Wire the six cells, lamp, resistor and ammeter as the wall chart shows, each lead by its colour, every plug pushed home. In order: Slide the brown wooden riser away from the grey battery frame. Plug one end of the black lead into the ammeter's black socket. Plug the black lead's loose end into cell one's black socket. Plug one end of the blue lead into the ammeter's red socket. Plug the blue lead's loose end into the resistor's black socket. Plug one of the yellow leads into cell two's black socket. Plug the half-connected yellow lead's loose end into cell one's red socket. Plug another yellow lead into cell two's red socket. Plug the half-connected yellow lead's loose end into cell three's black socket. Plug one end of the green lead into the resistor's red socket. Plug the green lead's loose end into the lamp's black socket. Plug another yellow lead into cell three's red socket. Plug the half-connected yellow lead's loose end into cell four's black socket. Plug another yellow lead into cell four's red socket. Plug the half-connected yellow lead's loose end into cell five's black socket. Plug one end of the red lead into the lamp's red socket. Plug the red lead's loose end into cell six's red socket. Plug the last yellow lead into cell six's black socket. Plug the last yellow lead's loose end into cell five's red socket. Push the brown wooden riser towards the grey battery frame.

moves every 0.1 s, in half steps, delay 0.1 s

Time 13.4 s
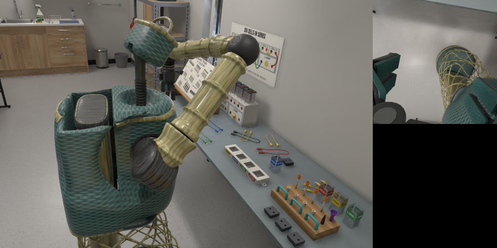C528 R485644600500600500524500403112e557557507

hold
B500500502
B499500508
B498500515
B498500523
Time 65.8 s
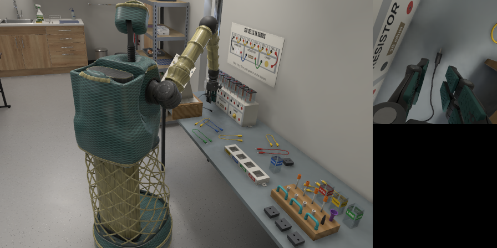C528 R563716768501600498417500444032e540565697

R504524484
R500516494499502499500
hold
R499498501500500500500
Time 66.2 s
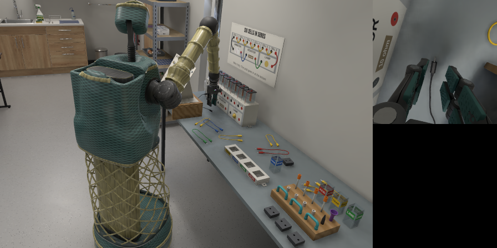C528 R564720764502600497414500450032e540566697

R500500500
hold
hold
hold
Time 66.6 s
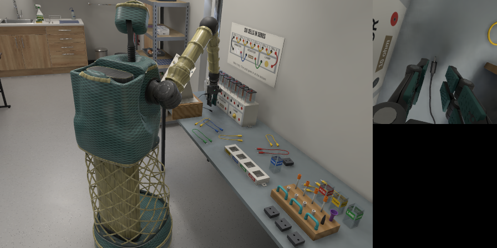C528 R564720764502600497414500450032e540566697

R499498501
hold
hold
hold
R495514506500494500500
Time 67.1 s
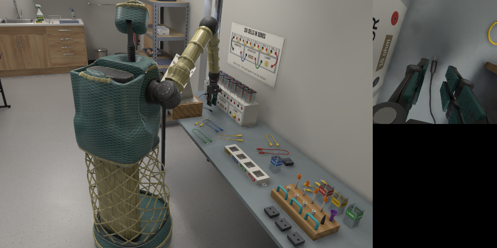C528 R564720765502600497414500450032e540566697

R489530512500490500500
R488542516500488500500
R489544517500486500500
R492538512500490500500
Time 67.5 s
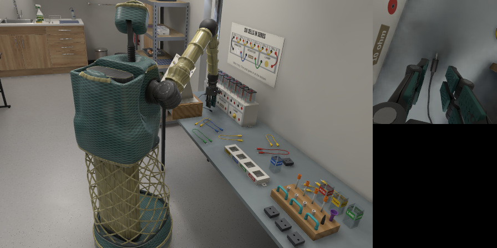C528 R563726767502600497417500444032e540571701

R496532504500496500500
R499528501
R499524501
R500516500
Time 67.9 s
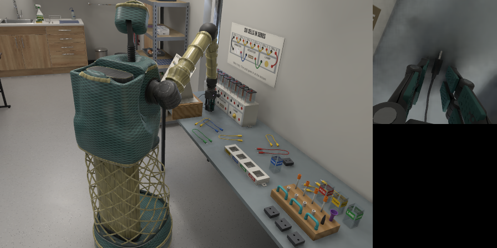C528 R562733769502600497420500440032e541577705

R499512499500500500467
hold
hold
hold
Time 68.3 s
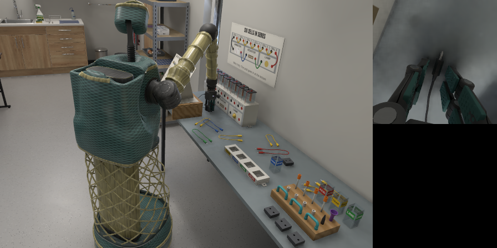C528 R562734769502600498420500440032e541577705

hold
hold
hold
hold
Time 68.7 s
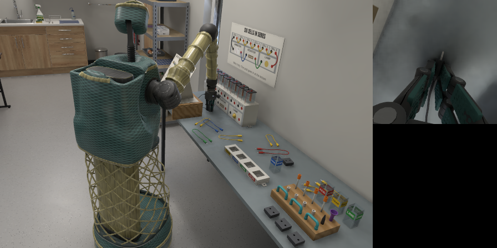C528 R562734769502600498420501440012e541577705

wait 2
R497482500497498500500e498490493
R496454502497496500500e493470480
R495430506499492499500e493456472
R493420507500484500500
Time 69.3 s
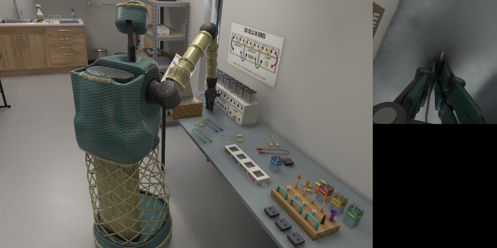C528 R561730769502600497421500439012e541574703

R492418517500472500500
R490422529500462500500
R485432543500456500500
R479444556500454500500e512498490
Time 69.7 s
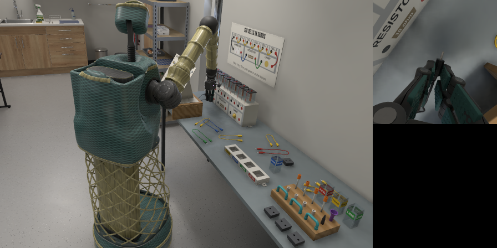C528 R560712773503600498435500424012e540565696

R478458566500454500500
R477470573500454500500
R471482579500454500500
R468490582500456500500
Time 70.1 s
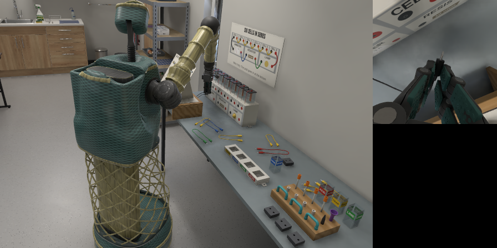C528 R555702787503600498465500406012e542567696

R470496584503458500500
R470498584503458500500e502552537
R470500584503458500500
R473502583503458500500
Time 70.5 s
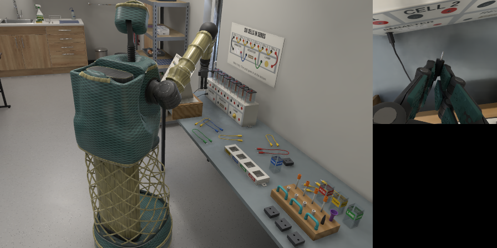C528 R548700805504600499498499400012e541577705

R477502579501464501500
R483502569500468500500
R490502556501474499500
R496502545503480500500
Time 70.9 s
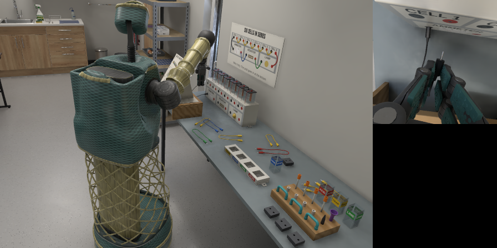C528 R542701822503600500527499404012e539590714

R507502534503486500500
R515504522
R512502511500498500500
hold
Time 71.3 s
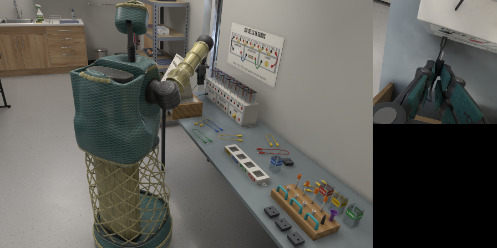C528 R544701830503600501537500407012e538597718

R497500500
hold
hold
hold
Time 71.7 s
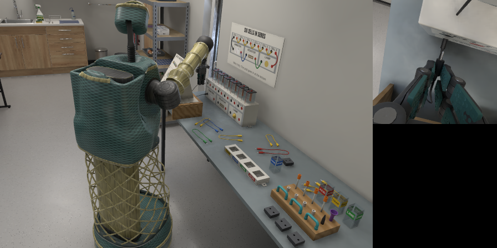C528 R544702831503600501538500407012e537598719

R509500505501500499500
R517500511
R519502512
R516502509
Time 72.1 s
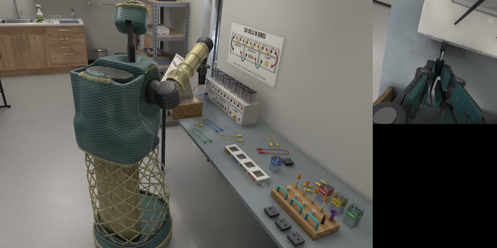C528 R546702832504600501538500407012e538600719

R512500505
R510498504
R513500504e510510498
R514500505
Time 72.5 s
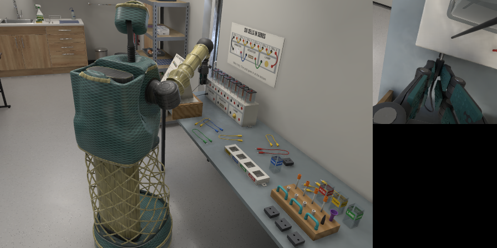C528 R549702834504600501538500407012e538602720

R519498506
R520498508
R522498509501500499500
R524498509
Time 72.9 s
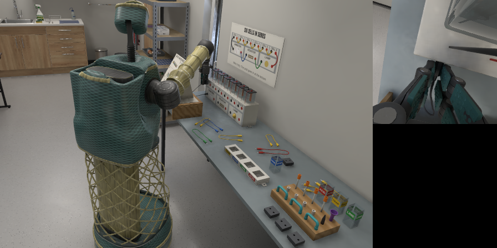C528 R551702835503600501538500407012e540605721

R520498508
hold
R510500504
R504500501
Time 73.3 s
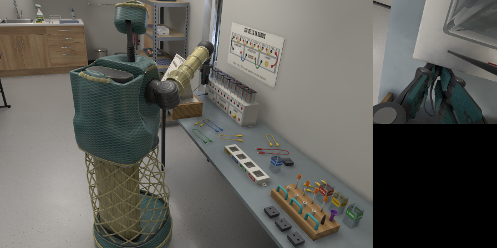C528 R552702835502600501538500408012e540607721

R504498501503500497500
hold
hold
R503498500
R503498500501500499516
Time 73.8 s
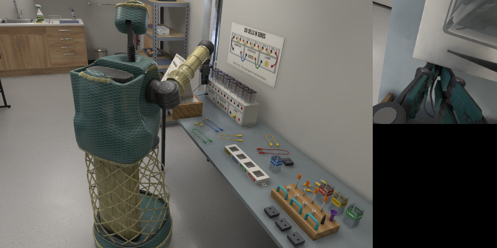C528 R552702835503600502538500408012e540605721

hold
hold
R494500500
R494496500
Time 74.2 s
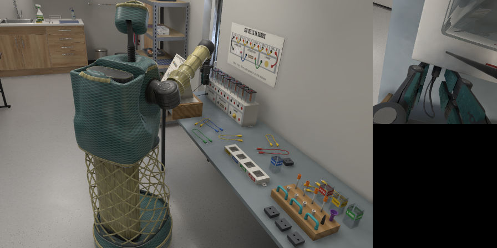C528 R552702835503600502538501408028e540605720

R494480497
R494462495500502500504
R493454493
R494458489500504500500
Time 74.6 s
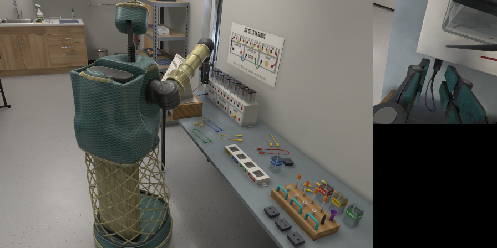C528 R551696834504600502538501407032e539602719

R495476476499510499500
R497486459500516500500e513454471
R494492435500522500500e521438457
R495492414500528500500
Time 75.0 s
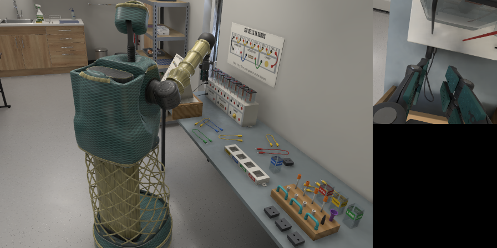C528 R550692827504600502529501404032e540593715

R493494401500532500500
R494496397499532501500
R494498397497532500500e503428443
R495498395497532500500
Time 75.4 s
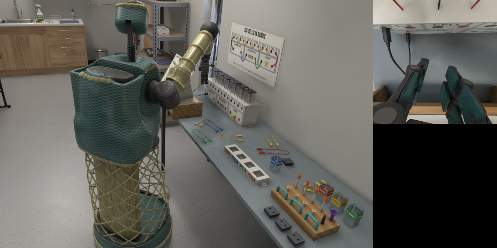C528 R549691806505600501505501400032e542574702

R494498394499532501500
R494498394497534500500
R492498396497534500500e485444448
R494500397497532500500e486448447
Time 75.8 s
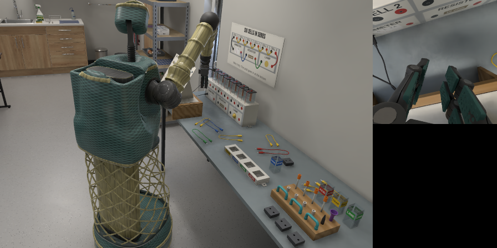C528 R548691782505600500480501402032e540559690

R495500395497532500500e481448450
R494498394497534500500e476450452
R492498396497532500500
R494500397497532500500
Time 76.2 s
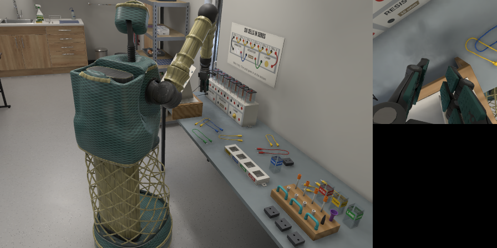C528 R547691759505600498456501410032e536547678

R495500401497532500500
R496500410500528500500e480466460
R495500431500522500500e487476467
R498500452497516500500e489486479
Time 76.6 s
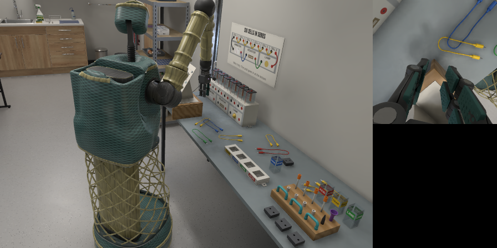C528 R546691738505600498437501422032e530538668

R499500477e494494492
Re497498500
hold
R500500500
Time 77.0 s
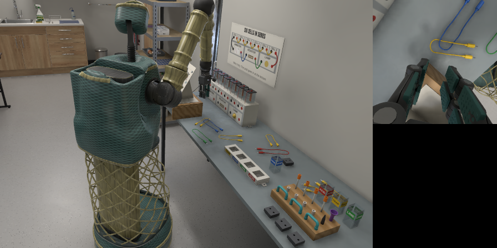C528 R546691733504600497433500426032e528536666

hold
B500500491
B500500475
R503498497 B500500458
B500500446
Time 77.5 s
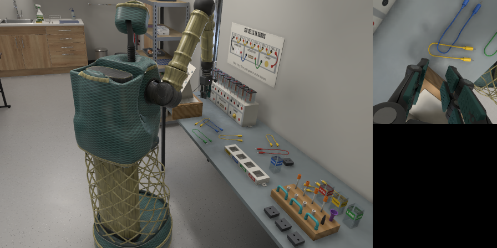C528 R549691729504600496430500428032e530536662

R501500496 B500500439
B500500437
B500500440
B500500449
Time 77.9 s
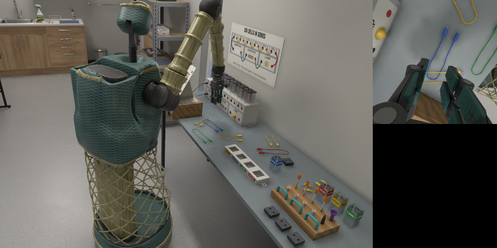C528 R567691705503600495419500442032e536536643

B500500462
R499500504 B500500479
hold
R497500506
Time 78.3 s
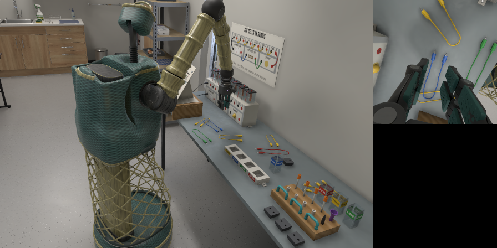C528 R576691687503600496412500452032e538536630

hold
hold
hold
R495510506
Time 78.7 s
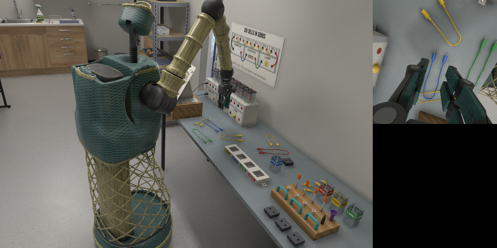C528 R576691688503600495412500452032e537536630

R491524513
R491550513499500499500
R495574509499502499500
R496592504e530550568
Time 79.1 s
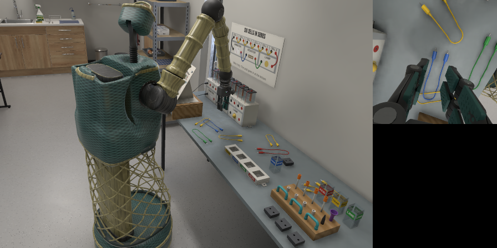C528 R575697690503600495412500452032e538539637

R497594503499500499500e531554566
R497576500
R497550500500500500500
R497524500
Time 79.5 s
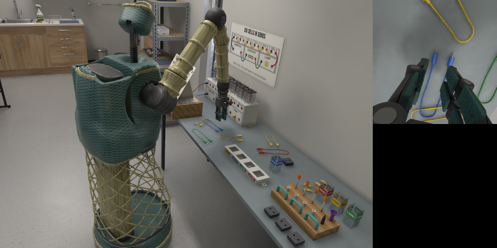C528 R574716691504600493412500452032e544550651

hold
hold
hold
hold
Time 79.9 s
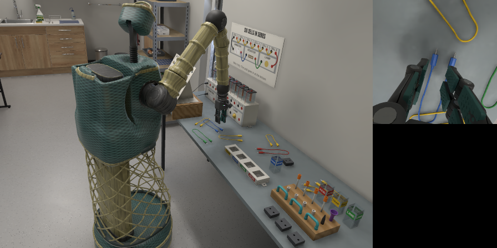C528 R574720691503600493412500452032e545552653

hold
R501498499
hold
hold
R500500500
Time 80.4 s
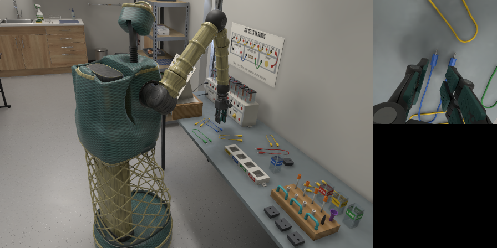C528 R574719691503600494412500452032e545552653

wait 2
R499516504500498500500
R496532510500496500500
R496542513500494500500
R498544511499494499500
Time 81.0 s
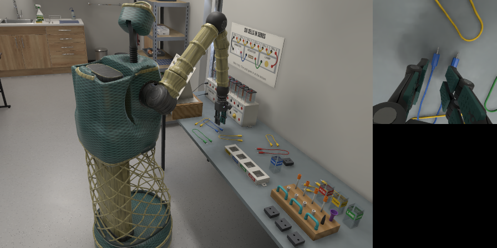C528 R574724692503600494413500450032e546555656

R497538506
R497530503501498499500
R499526501
R500524500
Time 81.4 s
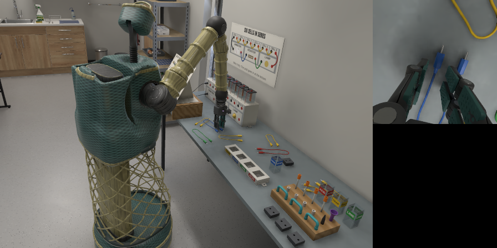C528 R573732693504600493415500448032e547561663

R500514500
R499508499
R499508499500500500490
R500508500499500501490
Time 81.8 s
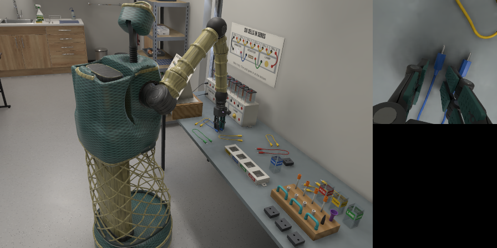C528 R574734693504600494415501448032e548563664

R499508499497500500490
R499508499499500499490
R497508497497500500490
R499508499497500500485
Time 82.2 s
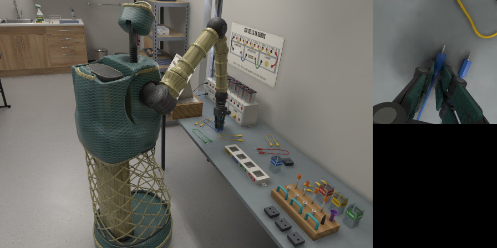C528 R573734694504600494415501448013e549563664

hold
hold
hold
hold
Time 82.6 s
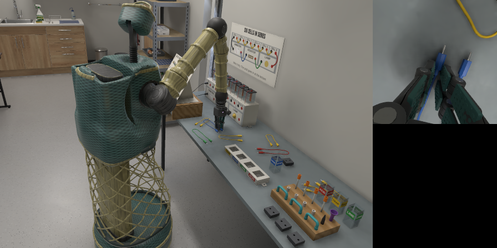C528 R574734694504600494414500448012e549563664

R499480499e497484486
R497452500
R497426503
R497414503
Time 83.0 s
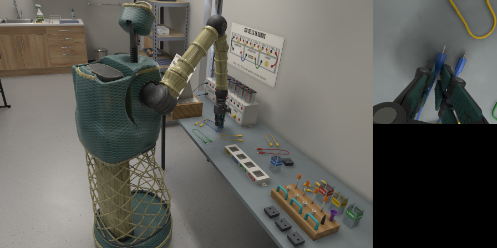C528 R573727694504600493415500448012e547560661

R499408501e477440433
R500404500501500501500e478440426
R500400500e474442428
R500398500e471448431
